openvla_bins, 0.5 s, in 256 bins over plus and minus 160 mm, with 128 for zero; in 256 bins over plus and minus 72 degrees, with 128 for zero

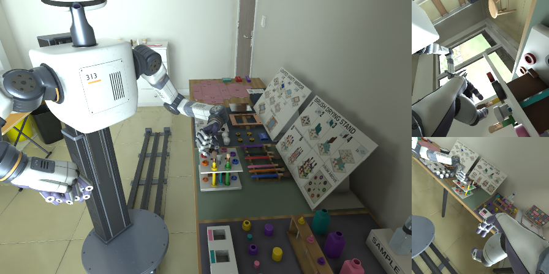R -309 135 576, -6 77 64, 93 -19 31, 33, tips 16 23 124, 24 71 125, 6 71 125, -10 40 66, -21 39 59. L 23 59 955, 33 65 -68, 94 -15 31, 10, tips 15 -30 124, 15 -65 126, 6 -44 68, -10 -41 60, -21 -39 55. Base. Camera 680, -1 -86 -51

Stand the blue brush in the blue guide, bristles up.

128 128 128 128 128 128 88 128 128 128 128 128 128 128 128 128 128 128 128 128 128 128 188 106 141 150 91 144 21 128 128 128 128 129 128 128 127 131 128 127 131 128 128 130 128 128 128
